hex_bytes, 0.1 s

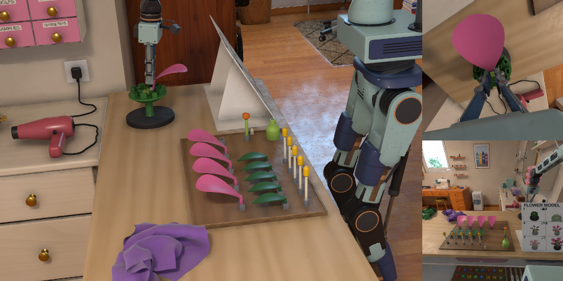R -233 598 1775, -12 99 1, -7 0 -100, 12. Base. Camera 1527, -3 42 90, 100 7 0

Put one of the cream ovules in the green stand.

800800800800800800FF7800800800
